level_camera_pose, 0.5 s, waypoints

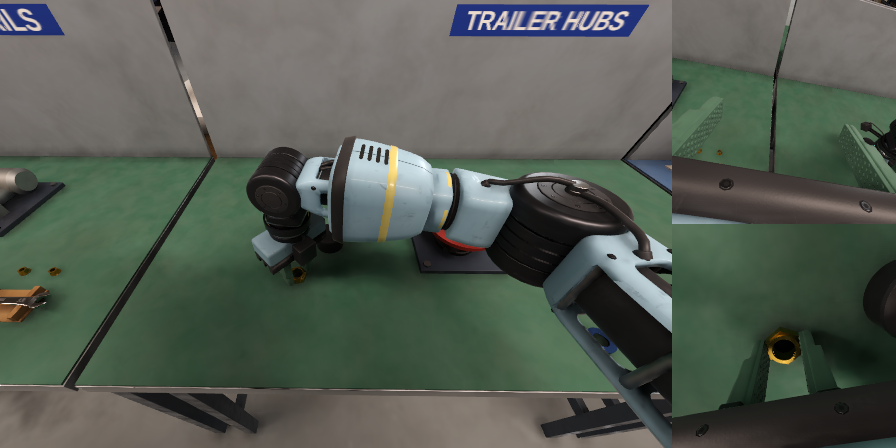R -73 410 278, -1 100 1, 71 0 70, 29. L -441 39 132, 11 38 92, 99 -2 -11, 110. Base. Camera 428, 0 71 70, 100 0 0
R482602320499600501571500570029 L390510283511538592599498489110 B500500500

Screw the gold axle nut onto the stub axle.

R497591322499600501575500566000
